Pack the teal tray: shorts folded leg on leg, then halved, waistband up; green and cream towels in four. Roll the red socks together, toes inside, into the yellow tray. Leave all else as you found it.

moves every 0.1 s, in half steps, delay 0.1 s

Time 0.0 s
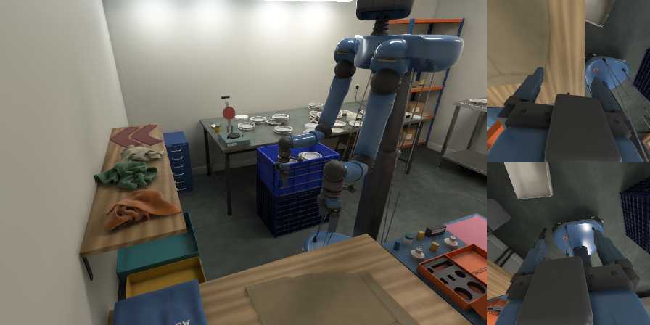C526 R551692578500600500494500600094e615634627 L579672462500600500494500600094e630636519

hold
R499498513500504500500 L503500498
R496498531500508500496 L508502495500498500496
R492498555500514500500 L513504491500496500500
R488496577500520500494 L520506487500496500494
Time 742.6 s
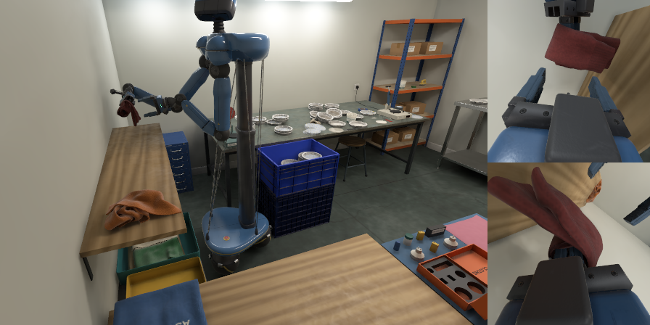C526 R322601638520537409573432488008e379613713 L345598639403516482511597523086e463635628

L472498511519500507500
L472498508517500504500
L471498507514500503500
L470500505
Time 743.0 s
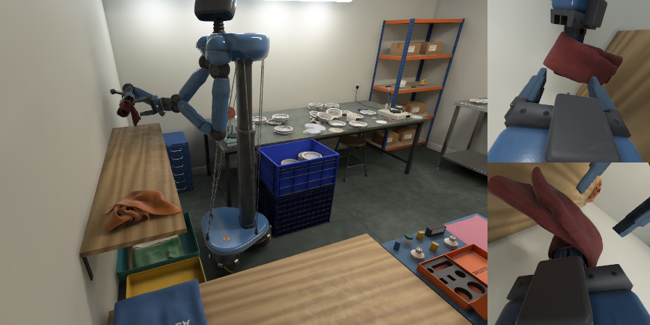C526 R322601638520537409573432488008e379613713 L338598642402514483507593536083e458635630

L469502501503500501500
L471502499
L471502499500500500497
L470502498
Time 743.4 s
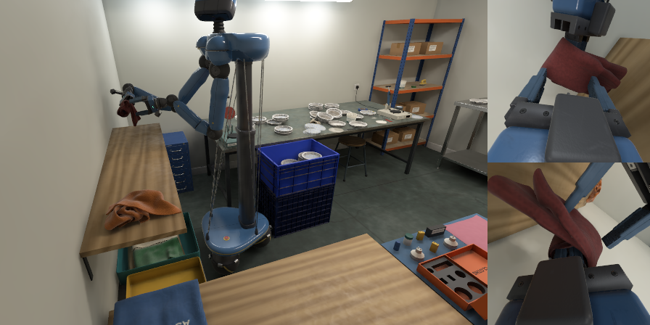C526 R322601638520537409573432488008e379613713 L331598642402513484506592539083e452634632

L469502496500500500496
L469502496
L472504497
L472504497
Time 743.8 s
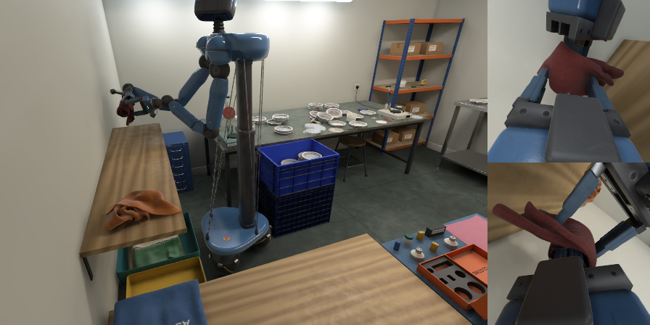C526 R322601638520537409573432488008e379613713 L324599641402513483506592539079e447633633

L472502494500500500497
L477502493500500500509
L483502496
hold
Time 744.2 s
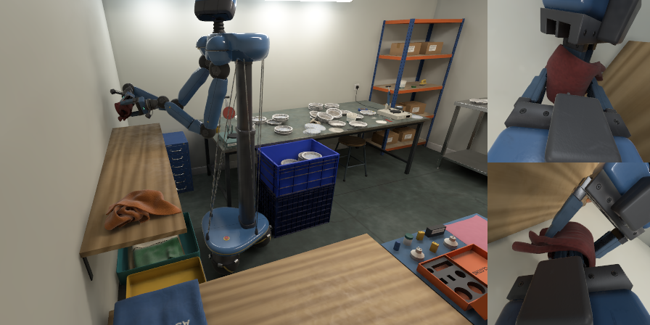C526 R322601638520537409573432488008e379613713 L318600640402513484506592539076e442632633

hold
hold
hold
hold
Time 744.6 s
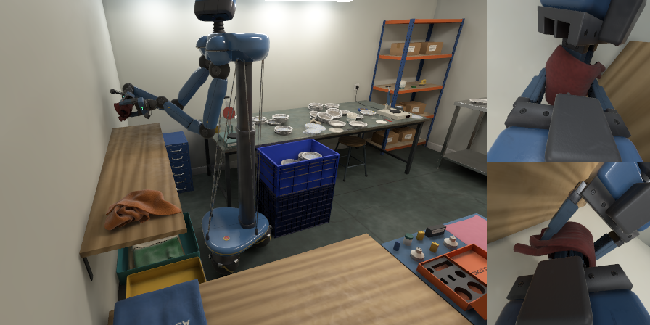C526 R322601638520537409573432488008e379613713 L317600640402513484506592539078e442632633

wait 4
L500498500500500500490
L500498500500500500490
L500500500500500500490
hold
hold
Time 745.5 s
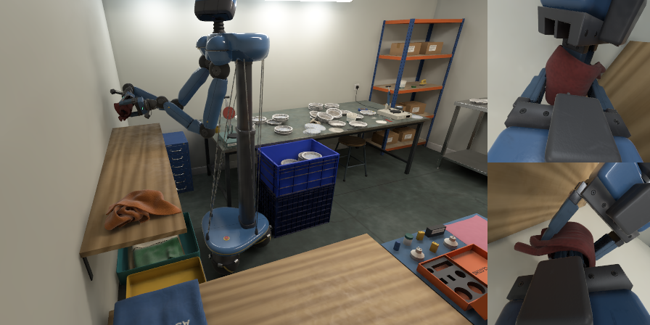C526 R322601638520537409573432488008e379613713 L317600640402513484506592539072e442632633

hold
L500496500500500500490
L500498500500500500490
L502498499
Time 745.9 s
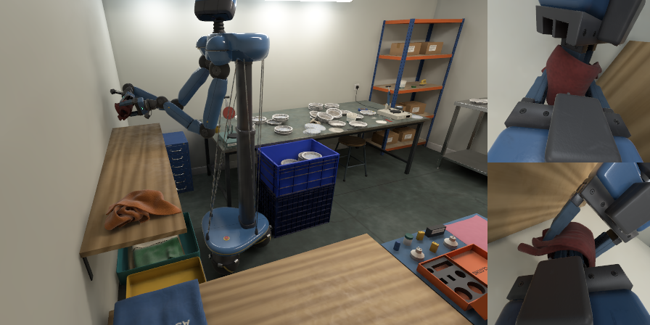C526 R322601638520537409573432488008e379613713 L317600640402514484506592539068e442632633

hold
hold
hold
hold
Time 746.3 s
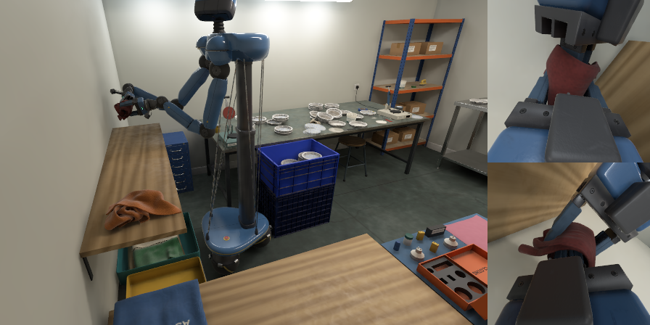C526 R322601638520537409573432489008e379613713 L317600640402514484507592539062e442632633

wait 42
R500500500500500500500
hold
hold
L500498500
R501500502500500500510 L500498500498500501510
R501500502500500500507 L500498500498500501509
hold
hold
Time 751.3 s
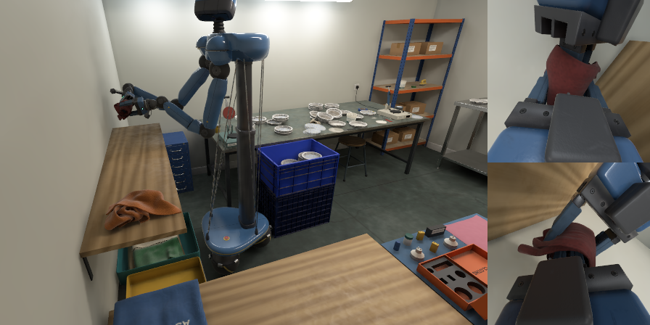C526 R322600638520537409573433489012e379613713 L317600640402513484506592539065e442632633

L500500500500500500497
hold
hold
hold
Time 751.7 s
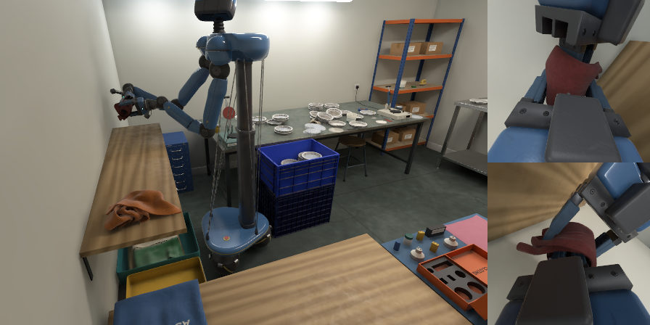C526 R322601638520537409573433489014e379613713 L317600640402513484506592539070e442632633

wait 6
R499500503502500499500
R499500506
R499498510502502499500
R497496514
R498496516
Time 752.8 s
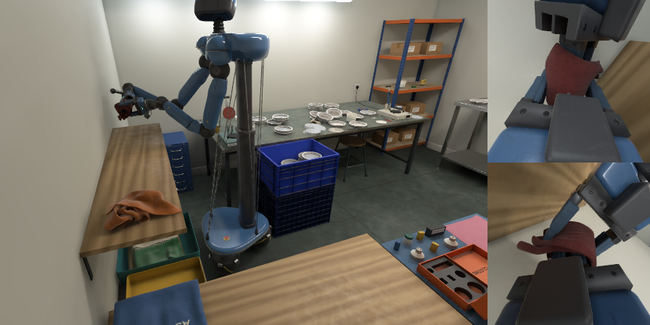C526 R322600639520538409573433488014e379613714 L317600640402513484506592539070e442632633

R498494516
R498494516
R497494514
R497496514
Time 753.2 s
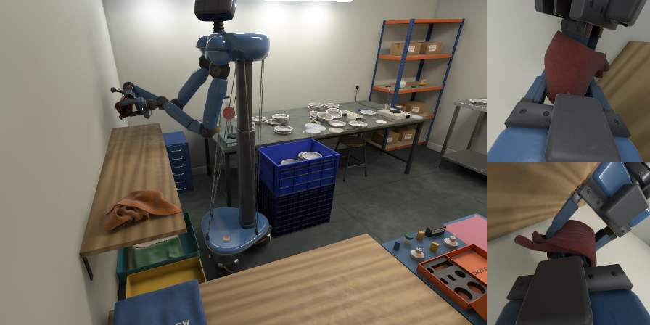C526 R321599643520538409573432488014e379613715 L317600640402513484506592539070e442632633

R499496513
R499496510
R500496507
hold
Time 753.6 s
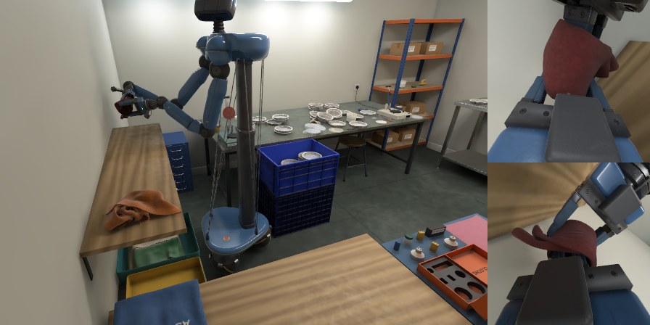C526 R320599645520538409573432488014e378612716 L317600640402513484506592539070e442632633

hold
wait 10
L502498499500498500486
hold
hold
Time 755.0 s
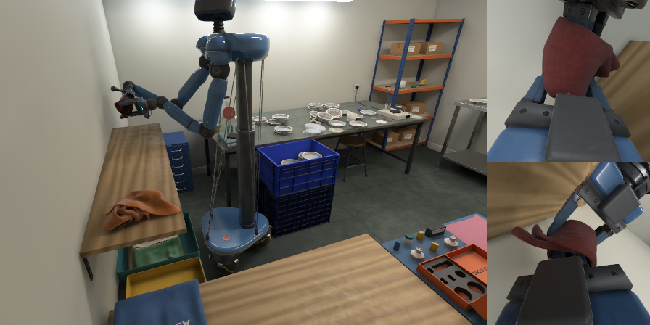C526 R320598645520538409573432488014e378612716 L317600640402513483506592539070e442632633

L500500500
hold
R499502503
L500496500501500502490
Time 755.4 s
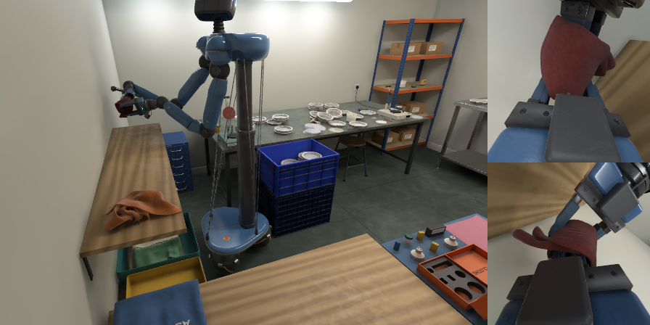C526 R320598645520537409573432488014e378612716 L317600640402514483506592539057e442632633

L500496500501500502490
L502494499501500502490
L502494499501500502490
hold
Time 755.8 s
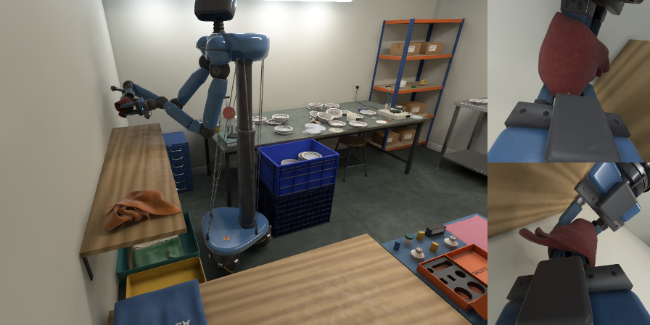C526 R320598645519537409573433488013e378612716 L317600640402514483506592539041e442632633

L499496503501500502488
hold
hold
hold
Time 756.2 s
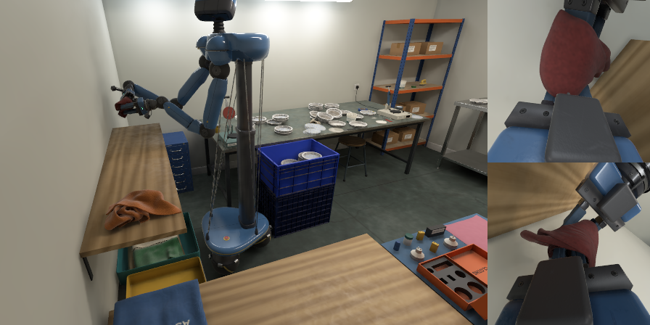C526 R320598646519537409573433488013e378612716 L317600639402514483506592539029e442632633

L500496504500502500485
hold
hold
hold
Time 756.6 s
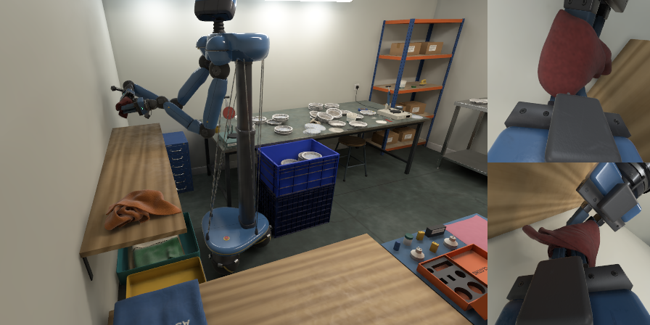C526 R320598646519537409573433488014e378612716 L317600639402514483506592539016e442632633

L500498504501500502492
L500498504501500502492
L499496506501502502494
L499496506500502500494
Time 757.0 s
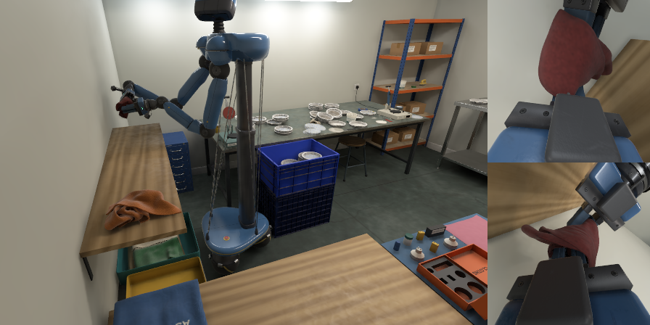C526 R320598646519537409573432488014e378612716 L317600639402514483506592539011e442632633

L500496504500500500494
hold
L500496504501502502495
L500496504501502502495
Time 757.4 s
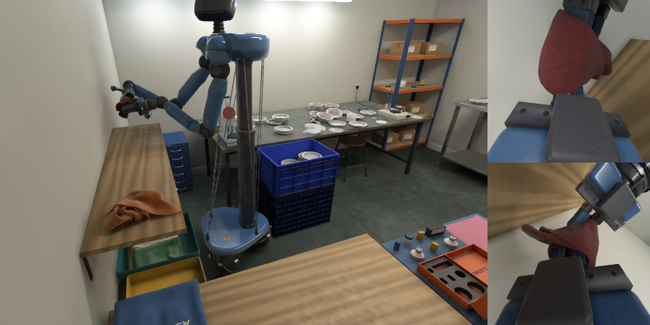C526 R320598646519537409573432488014e378612717 L317600639403514483506592539010e442632633

L499496503501500502495
hold
hold
hold
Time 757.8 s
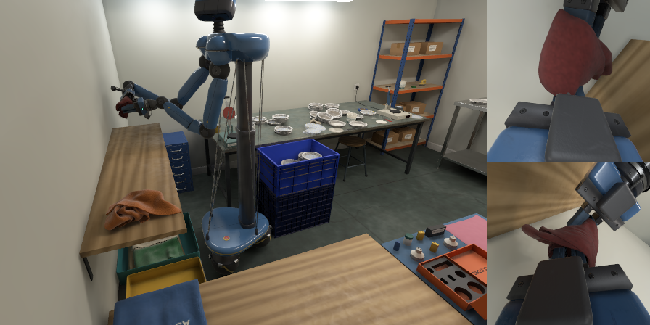C526 R320598646519537409573432488014e378612716 L317600639402513483506592539010e442632633

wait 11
R503504498
R503502501
R502500506
R501498509
R499498510 L499498503
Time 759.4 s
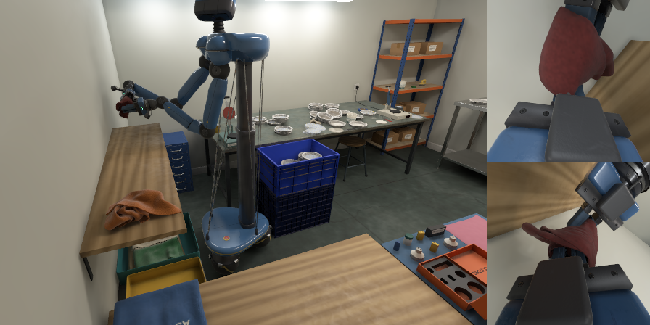C526 R320597647520537409573432488014e377612717 L317600640402513483505592539010e442632633

R498496511
R497496514
R498496516 L502500499
R498494516
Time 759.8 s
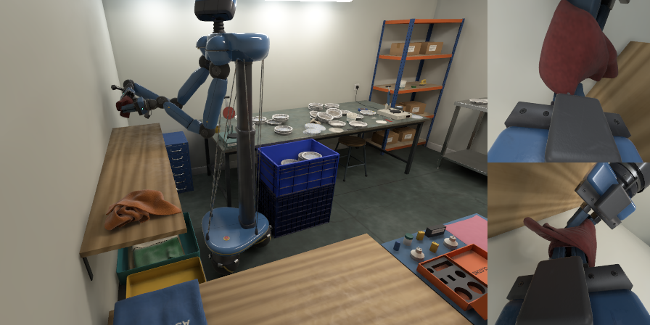C526 R319597649520537409573432488014e377612718 L317600640402513483505592539010e442632633

R497494514
R499496513
R499498510
R497498507
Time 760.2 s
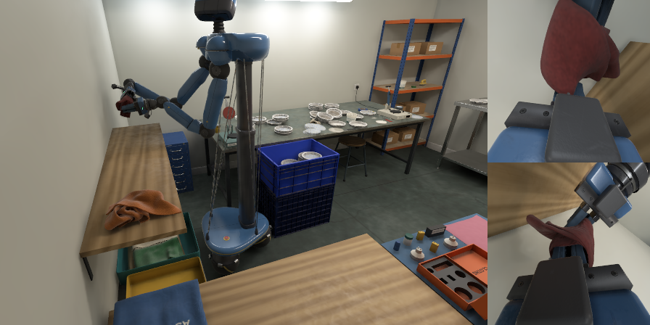C526 R319596651520537409573432488014e376612719 L317600640402513483505592540009e442632634

R498498504
hold
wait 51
R499498503499498503500
R499498503498496508500
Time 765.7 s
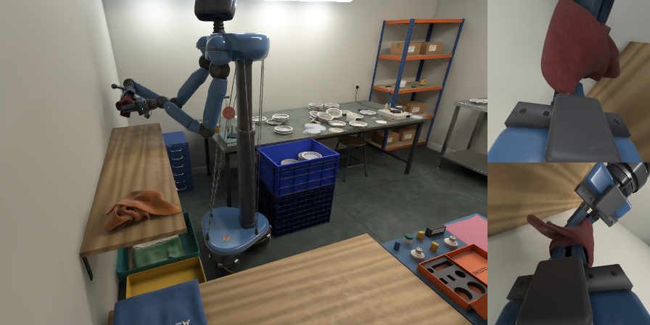C526 R319596652520537409573433488014e376612719 L317599640402513483505592540009e442632634

R499500503496494517500
R499498506496490527500
R499498506494486532500
R499498506493486533500
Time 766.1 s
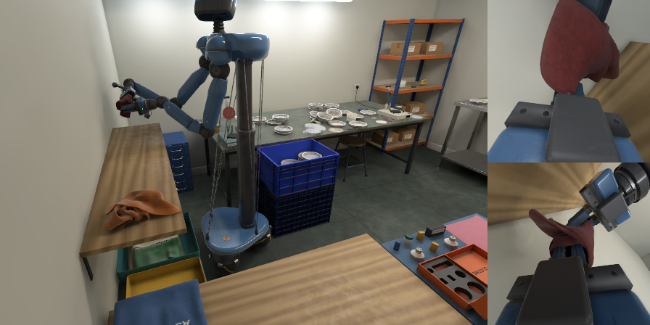C526 R319595652520537409583444495014e376612719 L317599640402513483505592539009e442632634

R498498508493486533500
R498498508496486534500
R498496508496486534500
R498496511493486533500
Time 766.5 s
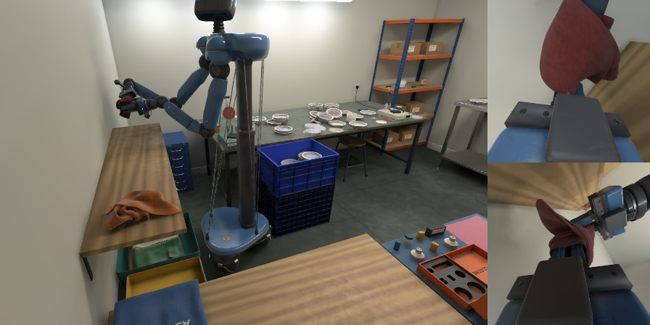C526 R319595653520538410594466507014e376611719 L317600640402513483505592539009e442632633

R498496511493488530500
R498494511496492524500
R496494512497494518500
R497494514
